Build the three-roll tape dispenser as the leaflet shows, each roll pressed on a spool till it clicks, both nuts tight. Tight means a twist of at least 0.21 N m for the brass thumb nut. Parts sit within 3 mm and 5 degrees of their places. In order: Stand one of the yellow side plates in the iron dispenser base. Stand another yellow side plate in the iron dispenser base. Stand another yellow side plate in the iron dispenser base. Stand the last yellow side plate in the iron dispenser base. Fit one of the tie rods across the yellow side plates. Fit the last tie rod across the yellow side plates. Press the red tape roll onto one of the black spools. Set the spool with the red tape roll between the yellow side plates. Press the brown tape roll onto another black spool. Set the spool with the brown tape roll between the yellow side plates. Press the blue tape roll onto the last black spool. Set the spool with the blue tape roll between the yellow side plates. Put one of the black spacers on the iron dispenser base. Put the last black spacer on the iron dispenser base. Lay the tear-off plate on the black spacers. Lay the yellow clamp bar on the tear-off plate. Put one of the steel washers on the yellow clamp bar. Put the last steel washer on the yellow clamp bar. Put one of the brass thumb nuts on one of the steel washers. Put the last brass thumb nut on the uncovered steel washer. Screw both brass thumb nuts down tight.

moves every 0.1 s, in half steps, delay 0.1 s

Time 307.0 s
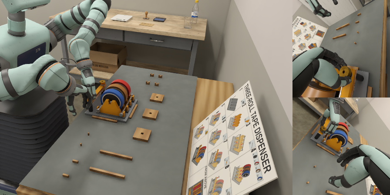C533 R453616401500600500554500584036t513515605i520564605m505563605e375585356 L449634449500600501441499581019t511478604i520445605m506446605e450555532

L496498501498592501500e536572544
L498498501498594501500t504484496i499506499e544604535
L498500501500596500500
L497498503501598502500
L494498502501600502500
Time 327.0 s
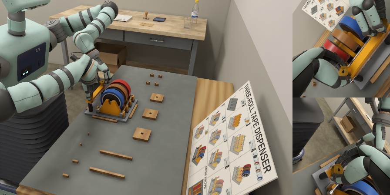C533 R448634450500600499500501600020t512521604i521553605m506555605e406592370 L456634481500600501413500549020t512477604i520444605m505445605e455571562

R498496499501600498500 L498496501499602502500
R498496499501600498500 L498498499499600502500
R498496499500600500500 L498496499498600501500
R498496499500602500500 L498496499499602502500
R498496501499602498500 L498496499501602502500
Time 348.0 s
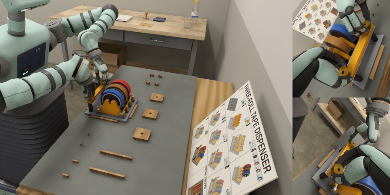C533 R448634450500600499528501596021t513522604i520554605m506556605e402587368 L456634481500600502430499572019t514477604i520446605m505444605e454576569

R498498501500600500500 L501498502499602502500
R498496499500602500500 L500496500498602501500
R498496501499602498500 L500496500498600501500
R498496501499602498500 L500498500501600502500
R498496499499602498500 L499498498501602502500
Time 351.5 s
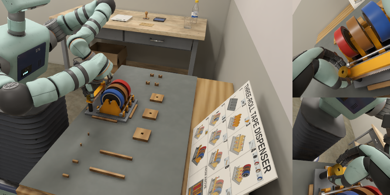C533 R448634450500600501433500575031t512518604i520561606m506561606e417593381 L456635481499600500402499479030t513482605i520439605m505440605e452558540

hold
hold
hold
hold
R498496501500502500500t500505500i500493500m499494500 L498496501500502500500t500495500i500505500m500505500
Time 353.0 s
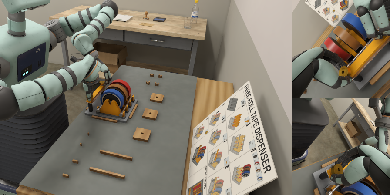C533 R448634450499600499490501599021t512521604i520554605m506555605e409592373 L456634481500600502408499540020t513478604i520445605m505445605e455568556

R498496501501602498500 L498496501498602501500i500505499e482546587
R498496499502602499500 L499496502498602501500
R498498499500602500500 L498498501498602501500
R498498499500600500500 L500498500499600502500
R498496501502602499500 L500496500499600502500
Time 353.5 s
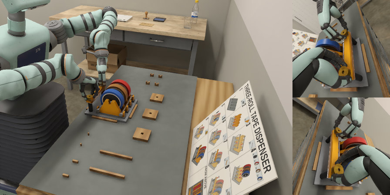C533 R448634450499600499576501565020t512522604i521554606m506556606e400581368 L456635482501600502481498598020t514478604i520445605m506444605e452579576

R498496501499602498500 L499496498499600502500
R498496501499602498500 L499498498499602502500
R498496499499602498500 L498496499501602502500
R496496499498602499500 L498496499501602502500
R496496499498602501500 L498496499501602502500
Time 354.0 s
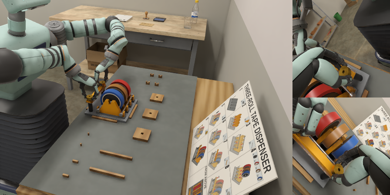C533 R449634450499600501597501475020t511522604i521554606m506556606e411569382 L456634482501600501569499572020t515478604i520445605m506445605e457590569

R496496499498596501500t504510498m499492497e524428610 L498496499501594502500
R496496499496560499500 L497496497502558499500e513510444
L497496497502520499500
R496496501500504500500 L497496497502504499500
R498496501500502500500 Lt497490498
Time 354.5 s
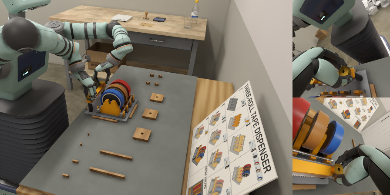C533 R449634450500600500570500428020t510522604i521554606m505555605e417555403 L457634482500600500597500525020t515478604i520445605m506445605e461593554

Rt506509498i498492498 L496496499
Rt505507498i499494498m500495498 Lt498492499i499504499m500504499
Rt502503500i500498500m500498500 Lt500497500i500501500m500501500
R496496501500498500500t500499500i500501500m500501500 Lt501500500i500499500m500499500
R496496501500494500500t500499500i500502500m500502500 L498498499500494500500t500501499i500498500m500498500
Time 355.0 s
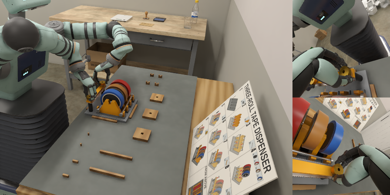C533 R449634450500600500570500428021t510522604i521555606m505555606e417555403 L456634482501600501597499525021t515479605i521445606m506444606e461593554

R498498501500484500500t500498500i500502500m500502500 L498498499500482500500t500502499i500498500m500498500
R498498501500448500500t500498500i500502500m500502500 L496498499500448500500i500497500m500497500
R498498501500412500500t501496500i499505500m500504500 L498498501500412500500t500503500i500497500m500497500
R496498499502396499500t502497500i499505499m500504499 L498496501499394498500i500497500m500497500
R496496499502392499500t502498500i499503499 L498496501499390498500t499501500i500497500
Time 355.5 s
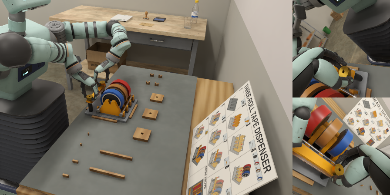C533 R449634450499600500595501469028t510519604i521559606m505560606e415562391 L456635481501600502573498568028t515482604i521441606m506441606e459593563

R498496499502390499500t502500500m500501500 L498496501498392499500t498500500
R499498498502390499500 L500496500498392499500
R498498499502390499500 L498496501498390499500
R498498501502392499500 L498496501498390499500i499500500
R500498500504392499500 L498496501498392499500
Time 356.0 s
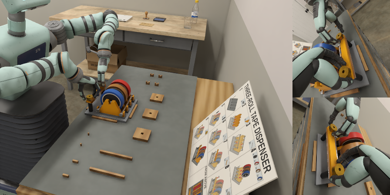C533 R448634450499600498575502567031t512518604i520561605m505561605e401579369 L456635482500600502479498598030t513482604i521439606m506439606e453584577

R502496501504392501500 L498496499498392499500
R501496502502392501500 L499496498499390496500
R499498502502390501500 L500496500499390496500e515436397
R497496503502390501500 L498496501499390496500
R495496504501398502500 L498494501501398498500
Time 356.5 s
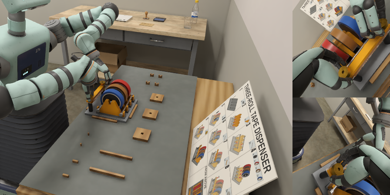C533 R449634449501600500481500598031t512518604i520561605m505561605e407590371 L457635481499600500405499532030t513482604i520439606m506439606e455571561

R497496503501436502500 L499494502503436497500
hold
R497496503498496501500 L499496502501496498500
hold
hold
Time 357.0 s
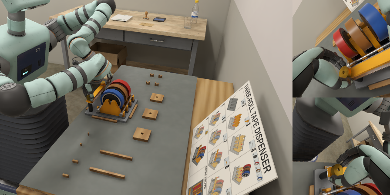C533 R448634450500600500445500583031t512518604i520561605m505561605e414593378 L457634481501600500400501493030t513482604i520439606m506439606e454561545

R499498502500504500500t501502500i500498500m500497500 L498498501500502500500t499498501i500504500m500504500
R499498502500506500500t501505500i500495500m500495500 L498498501500504500500t499496501i500506500m500506500
R498498501500506500500m500495500 L498498501500506500500t499495500
R498496501500508500500t500499500i500495500m500495500 L496496501500508500500t500494500i500506500m500506500
R496496501500512500500i500495500m500495500 L496496501500512500500t500498499i500506499m500501499
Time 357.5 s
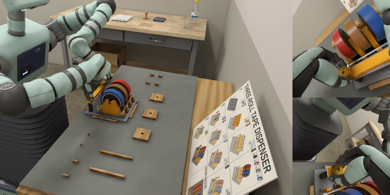C533 R448634450500600500449500586024t513520604i520557605m505557605e414593378 L457635481501600501400501497023t512480605i520444606m506444606e454561545

R496498501500522500500i500495500m500495500 L498498501500522500500t500497499i500502499m500503499
R498498501500552500500i500495500m500499500e474488474 L498498501501552502500t500493498i500503499m500504498
R500498500500580500500t500502500i500499500m500498499 L496498501501582502500t500488497i499505498m500506498
R500496500500594500500t501507499i499498499m500496498 L497498503500594500500t500487497m499507498
R500496500500598500500t501511498i498496498m500493497 L499498502498596501500t499489497i499505498m499507497
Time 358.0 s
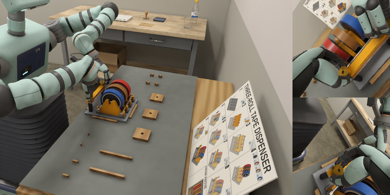C533 R448634450500600500494500600023t512518604i521554606m505555606e408590372 L456635481500600502410499544020t514477604i520445605m506444606e456570558

R500496500500598500500t501511498 L499498502498598501500
R500496500499596498500t501511498i499494499m500493498 L499496502498598501500
R499496498499596498500t502510498i499495499 L500496500500598500500t496490498
R499496498501598498500t503509498m499492497 L500498500499598502500
R499498498501598498500m499491496 L500496500499596502500
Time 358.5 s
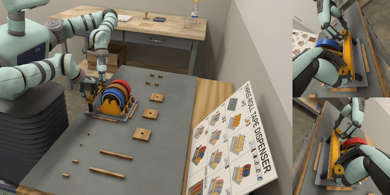C533 R448634450499600499575501566020t510522604i520552605m506556606e400579368 L456635482501600502481498598019t516476604i520445605m504445605e452582576

R501498496500598500500m499490496 L499496498499596502500t494491497i500507499
R501496496500600500500 L499496498501598502500
R499496496498600499500 L499496498501598502500t491491497m501506498
R496496495498598499500t506509498m499489496e548432598 L498498499501598502500
R497496497498592499500 L498496499500592500500
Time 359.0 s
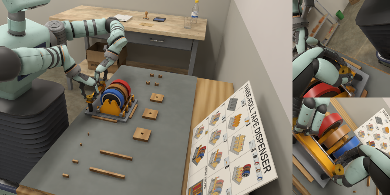C533 R449635450499600501598501479020t509521604i520553606m506555606e411568382 L456635482500600501566499575018t519476604i521444606m504445605e457591569

R496496499496558499500 L498496499500560500500
L497496497
R493494496498504501500t505509498m499491497
hold
R493496498t504507499i499497499m499493498 L496496499500502500500t496493498i498505498m501504499
Rt501502500i500499500m500497499 Lt499498500i499502500m500501500
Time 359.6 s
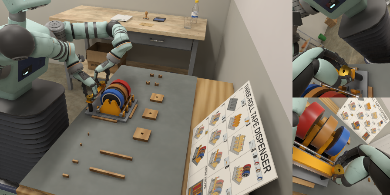C533 R449634450500600500585500447020t512521604i520553605m505556606e415558396 L457635481500600501588499548019t513477604i521444606m505446605e460593560

Rt499499500i499500500m501500500 L496496501500500500500t500501500i500499500m500499500
R495496497500496500500t499498500i500501500m500501500 L496498501500494500500t500501500i500499500m500498500
R496498499500484500500t500498500i499501500m500502500 L496498499500484500500t500501500i500498500m500498500
R496498499500448500500t500497499i499502499m500502499 L496496499502450499500t500502500i500497500m500498500
R496498499501412502500t500497500i499503499m500503499 L498496499502414499500t500504500i500496500m500496500e479480563
R498498499500398500500t500499500 L498498499499398498500
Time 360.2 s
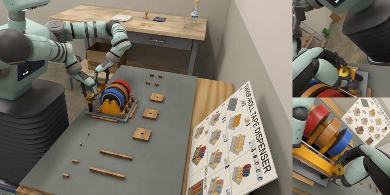C533 R449634450500600500590500457025t511519604i521556606m506559607e414562390 L456635481500600501582499558024t513480605i521443606m504443605e459593564

R498498499499394498500 L498498501498394499500
R498498499502392499500i500503500m500502500 L498496501498394499500t500500499i500498500
R499496498502392499500t501500500m500501500 L498496501498394499500t500499500i499499500m501500500
R499496498502394499500 L498496501498394499500i499500500m501500500
R500496500504394499500 L498496501498394499500
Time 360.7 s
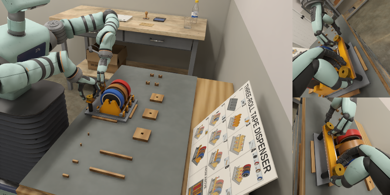C533 R448635450499600499581502558030t511518604i520560605m506562606e401578369 L456635481500600502489498599031t513482604i521438606m505440605e452582577

R502496501504394499500m500499499 L498496499498394499500
R502496501504400499500 L499494498499400496500
R499496502504436499500m500499500 L500494500499438496500
hold
R497496503500496500500
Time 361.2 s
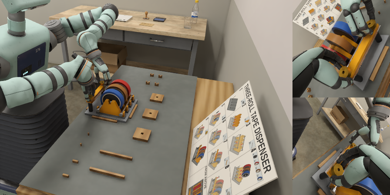C533 R448634450500600501508499600030t512518604i520560605m506561605e404587369 L457635481500600500417500556030t513482605i520439606m505440605e455573565

hold
hold
Rt501501501 L499498498500498500500
hold
R500498500
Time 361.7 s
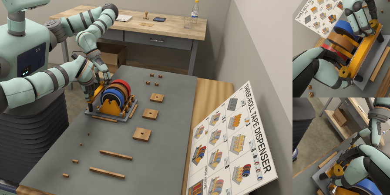C533 R448634450500600501506499600031t512517604i520560605m506561606e404588369 L457635481501600500416500555030t513482605i520439606m505440605e455573565

hold
R498498501
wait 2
Rt500507500i500496501m500494500 L499498502t500494500i500507500m500505500
R496496501 L499498504
Rt500502499i500495500 Lt500499500i500507500m500505500
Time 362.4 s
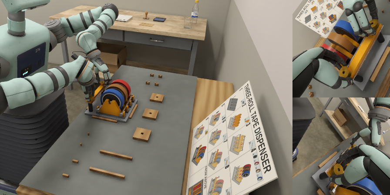C533 R448634450500600501506499600027t513519605i520559606m506558606e404588369 L457635481500600500416500554026t513481605i520442606m505442606e455573565

R496498501i500493499m500494499 Li500507500m500506500
Ri500493499m500499499 Li500502499
hold
Rt501511498i499497499m499495498 Lt500487497i499507498m500503498
R498496501500506500500t502520495i499494498m499491497 L496496501500506500500t501478494i498512497m500507496
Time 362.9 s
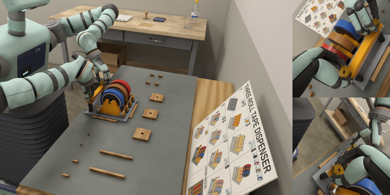C533 R448635450500600501506499600023t512519604i520553606m506555605e404588369 L457635482501600500416500554023t513482605i521445606m505447606e455573565

R498496501498528501500t502520495i499493498m499490497 L496496501500528500500i498512497
R498496501498550501500i499492498 L498496501500550500500i498512496m499508496
R499496502499558498500i498492497m500490496 L498496501500558500500t502480494i498513496m499509497
R499496502499560498500 L498496499500562500500t500478492i498515495m499509496
R500496500500562500500t506521493i498492497m499488495 L498498499501562502500t499475491i497517494m500509496
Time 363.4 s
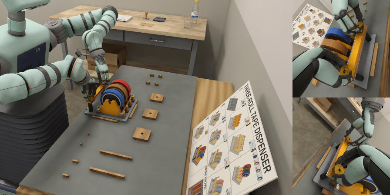C533 R448635450500600500542500591019t509522604i520551605m506555605e401583367 L457635482501600501442500581018t517478605i521445606m505449605e453577572

R502496499500564500500t508523492m499487494 L496498499501562502500i497518493
R502496499499564498500t510526491i498491497m498485494 L496496499500564500500t495476491
R501496498499562498500i498492497 L495496497500564500500t493477491i497519493
R501496498500564500500t512526491 L493496498500564500500t490477491
R501496498500564500500m499484493e528474531 L493496498500564500500
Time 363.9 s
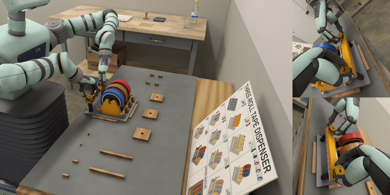C533 R448635451499600500585500552018t506523604i520550604m505555606e401577369 L457635482501600501496499600015t522476604i521445606m504451604e452582577

R501496498498564499500 L493496498501564502500t488477491
R501496496498560499500t515525491 L491496498501560502500
R501496496498538499500t516526490i497492497 L491496498500538500500
L491496498502516499500t486477491m501505498
Rt517526490i498490496m500488494
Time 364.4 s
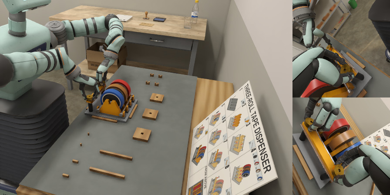C533 R449635450500600501600500509017t505522604i520551605m504553605e407570377 L458635481500600500540500592015t522476604i522445606m504452604e455588573

Lt485476490
R498496501500502500500t513520494i498492497m500490496 Lt490481493i497515495m501503498
R498496499t505507499i499497499m500497499 L490496501t495494499i499505499m500501500
Rt499500500i499501500m499500500 Lt500501500i500499500m500499500
Rt499499500i500501500m499501500 L488496503i500498500m500498500
Rt500499500i500502500m500502500 Lt499502500i500498500m500497500
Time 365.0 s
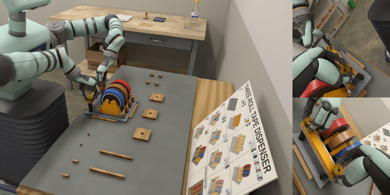C533 R449635450500600500600500509019t505521604i520552605m505554605e407570377 L457635481500600500540500591017t523478604i522444606m503452604e455588573

R496496499500496500500t501498500i500502500m500503500 L488496502502496499500t499502500i500498500m500496500
R494496500500484500500t502495500i500506500m500506500 L488496502500486500500t498505500i499494499m500491500
R494496500500454500500t506496500i500506500m500505500 L490496501500456500500t494506500m501487501
R496498501500426500500t506498500m501504500 L496498501502426499500t493503500i498497499m503488501
R499500498500414500500t505501500 L498498501500414500500t493500500i499500500m502494501
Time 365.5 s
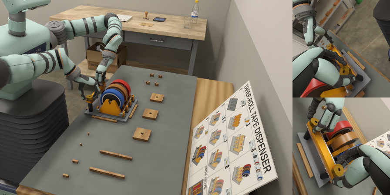C533 R448634450499600500598501519027t506518604i520557605m504558605e405572374 L457635481501600500531500595025t522481604i522440606m503446604e454586575

R501498498502410499500 L500498500500412500500t495499500m502499501
R502496499502410499500t502501501 L500496500499412498500t497499500
R500496500502410499500 L498496501499410498500i500501500
R499496502502410499500 L498496501499410498500m500501500
R499496502502416499500 L498496501499416498500e515460437
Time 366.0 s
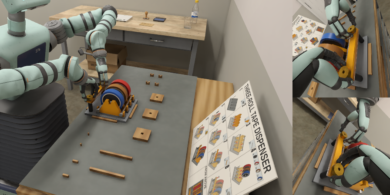C533 R448635450500600499545501589031t512517605i520560605m505561605e400580368 L456635481500600501445499583031t513483604i521439606m506439606e452577573

R498496501502448501500 L498496501501448498500
R498498501502482501500 L498496501501482498500
R497498503
hold
hold
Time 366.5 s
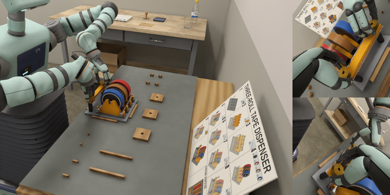C533 R448635450499600501506499600031t512517605i520560605m505561605e404586369 L457635481500600500416500555031t513483604i520439606m505439606e454571564

hold
Rt500507500i500496501m500495500 Lt500495500i500507500m500506500
R496498501 L499498502
Ri500496500m500495500 Li499507500m500506500
R496496501t500501500i500494500m500495500 L499496502t499501500i499507499m500506499
Rt501501499i500493500m500499500 Lt500496499i499505499m500503499
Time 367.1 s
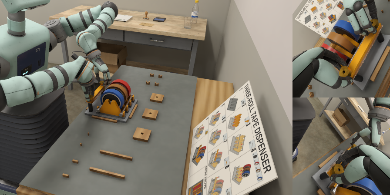C533 R448635450500600501507499600023t512521605i520557606m505557605e404586369 L457635481501600501416500555023t513480605i521444606m505444606e454571565

Lt501486496i499509497m500506497
Rt502513497i499496498m500495498 Lt502476492i498512495m499509495
R496498501498504499500t502522494i498493497m500490496 L496496501500504500500i498512496m499509496
R498498501498526499500t502523493 L498496501500526500500t501483495i498510497m499506498
R499496502500550500500 L498496501500550500500m500506498
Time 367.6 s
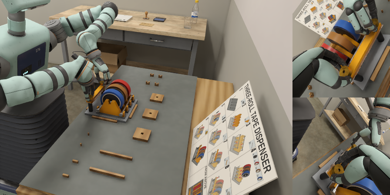C533 R448635450500600500508500600020t512522605i520553606m506556605e404586369 L457635482500600501417500556019t513478604i520446605m505447604e454571565

R499496502500560500500m499490496 L498496501500560500500
R501496502500562500500t506523493i498492497m498488496 L500496500500562500500t499482495i498512496m501507497
R502496501500564500500t509525491i498491496m498487494 L500496500500562500500t497480494i498512496m500509496
R499496502500562500500t511527490i498488495m499487494 L500496500500562500500t496478492i498513495m500510496
R499496502499562498500m500488495 L500496500501562502500t494477491
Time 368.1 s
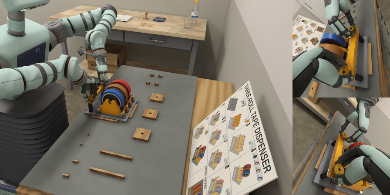C533 R448635450499600500558501582018t506524604i520553605m505555605e399578368 L457635481501600501457499590017t519477604i520446605m505447604e452577575

R499496502499564498500t515527490i498489496 L500498500501562502500t492478491i499513495
R499496502500564500500t517526490m499487495 L498496501498564501500t489478492i499514495m501507497
R498496501500564500500 L496496501498564501500t485479492
R499494502500564500500t522525490m499486494 L498496501500564500500
R495494506500558500500t513522492m500490496 L501496502500560500500t481481492i498511496m500508497
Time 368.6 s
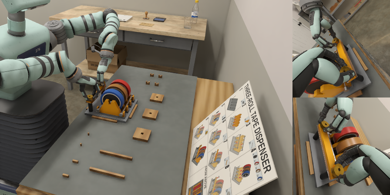C533 R449635449500600501593500536013t501527602i521553605m505552605e403573372 L456635481500600500514500599013t526474603i520448605m505448604e453583576

R496494507498536501500 L505496503500538500500t491479492i498512496m499511496
hold
R496494507498504501500
hold
hold
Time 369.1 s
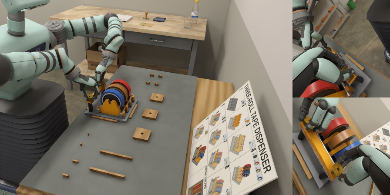C533 R449635449501600501600499509009t499531601i521553605m506553605e407570377 L456635481500600500541500591006t527469602i519450605m504450604e455587573

Rt515518494i497490496m499491495 Lt493487495i498512496m500509496
Rt513510497i498495498m499495497 Lt492493498i499506498m500504498
Rt513495502i499504500m499504499 Lt490508502i500495500m501493500
Rt511484504i500510501m500510501 Lt489519504i501487500m501486501
Rt511482504i500511501m500511501 Lt488522504i501486500m501485501
Rt513483503i499509500 Lt485524504
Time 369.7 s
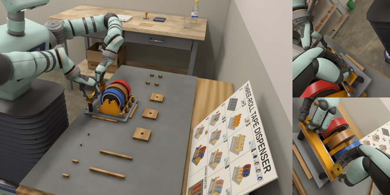C533 R449634449501600501600499508016t500528601i520557605m505556604e407569378 L456634481500600500542500591008t528467601i519446605m505446604e455587572

Rt509491501i499504500m500504500 Lt483526502m500496500
Rt504498500i499500500m500501500 Lt481527502i500499500
Rt501501500i500499500 Lt479529501
Rt499502500 Lt477530500
Lt489507499
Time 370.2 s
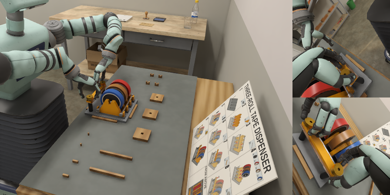C533 R448634450500600501600500508038t514513604i520564605m506564605e408569378 L456634481501600500541499591039t516488604i520436605m505436605e455587572

Lt502492501
Lt507487502
Lt507489501
R498496501 L498496501
R498486501e494486502 L498486501
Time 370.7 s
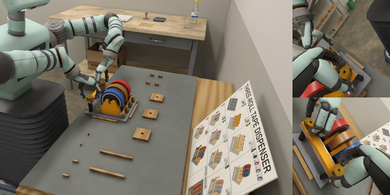C533 R449634450500600500600500508037t513514604i520564605m506564605e408569378 L457634481501600500542499591039t511488605i520436605m505436605e455587572

R498472499e490482501 L498472501
R496460495e483484492 L499460504
R494452487e474478491 L502452512
R492458459e452492466 L509458539
R490464430 L522462567
